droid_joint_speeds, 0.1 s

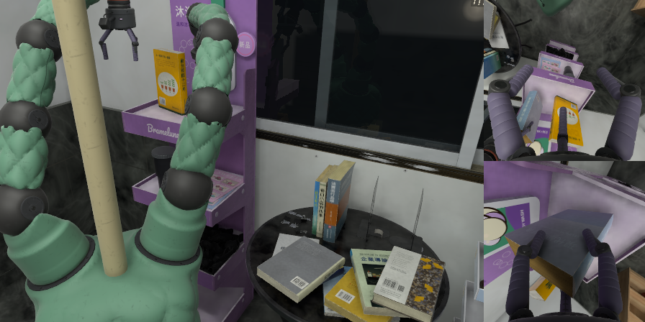R joints 0 9 20 62 -37 59 -91, 658 -372 577, 51 -24 -83, -86 -16 -48, 67. L joints -41 42 -6 46 -16 111 37, 491 -72 661, 0 0 -100, 0 100 0, 102. Torso joints 249. Camera -766 -97 875, 87 -24 -42, -27 -96 0

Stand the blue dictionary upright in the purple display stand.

[0.00, 0.00, 0.00, 0.00, 0.00, 0.00, 0.00, 0.44, 0.00, 0.00, 0.00, 0.00, 0.00, 0.00, 0.00, 0.00, 0.000]
